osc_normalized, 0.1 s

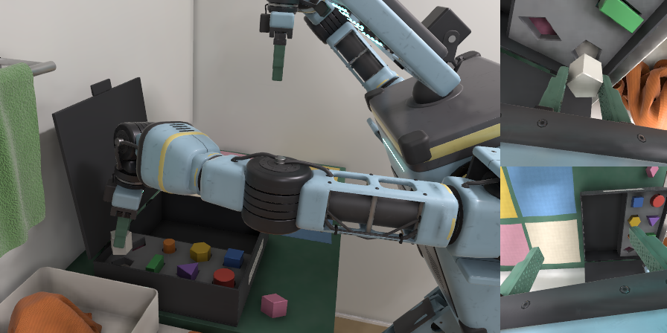R 405 -149 443, 0 0 -100, 0 100 0, 110. L 695 78 132, 20 4 -98, -15 99 1, 39. Base. Camera 423 823 629, 3 -92 -40, -100 -6 6

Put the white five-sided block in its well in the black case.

[0.000, 0.000, 0.000, 0.000, 0.000, 0.000, -1.00, 0.003, 0.001, -0.007, 0.000, 0.000, 0.000, 0.54, 0.000, 0.000, 0.000]
